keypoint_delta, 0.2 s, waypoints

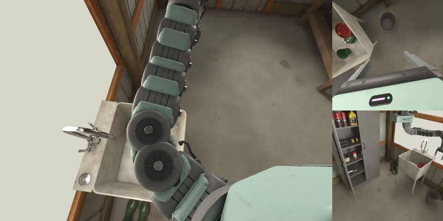R 111 553 525, 8 100 1, 39 -4 92, 110. Base. Camera 1733, 0 93 36, 100 0 0

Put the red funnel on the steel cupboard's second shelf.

R393553500526502501508493507 B500500500
